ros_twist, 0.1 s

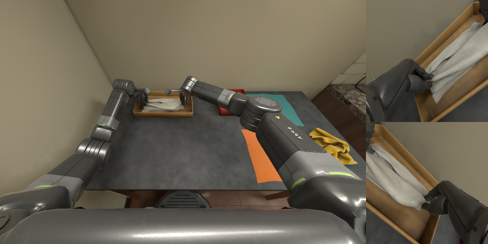R 634 2 48, -2 0 -100, 98 18 -2, 0, tips 15 41 125, 22 52 126, 7 49 126, -13 47 122, -28 49 109. L 633 239 46, -2 0 -100, -98 17 2, 0, tips 15 -41 125, 21 -54 127, 3 -49 126, -13 -47 122, -27 -49 109. Base. Head 0 53. Camera 70 1 593, 60 0 -80, 0 -100 0

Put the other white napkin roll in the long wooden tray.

right_twist: {linear: {x: -0.029, y: 0.002, z: -0.029}, angular: {x: -0.01, y: -0.38, z: 0.00}}
right_gripper: {position: 0.000}
right_thumb: {thumb_x: 0.000, thumb_y: 0.000, thumb_z: 0.000}
right_index: {index_x: 0.000, index_y: 0.000, index_z: 0.000}
right_middle: {middle_x: 0.000, middle_y: 0.000, middle_z: 0.000}
right_ring: {ring_x: 0.000, ring_y: 0.000, ring_z: 0.000}
right_little: {little_x: 0.000, little_y: 0.000, little_z: 0.000}
left_twist: {linear: {x: -0.030, y: -0.004, z: -0.033}, angular: {x: 0.00, y: -0.39, z: 0.00}}
left_gripper: {position: 0.000}
left_thumb: {thumb_x: 0.000, thumb_y: 0.000, thumb_z: 0.000}
left_index: {index_x: 0.000, index_y: 0.000, index_z: 0.000}
left_middle: {middle_x: 0.000, middle_y: 0.000, middle_z: 0.000}
left_ring: {ring_x: 0.000, ring_y: 0.000, ring_z: 0.000}
left_little: {little_x: 0.000, little_y: 0.000, little_z: 0.000}
cmd_vel: {linear: {x: 0.000, y: 0.000}, angular: {z: 0.00}}
head: {pan: 0.00, tilt: 0.00}
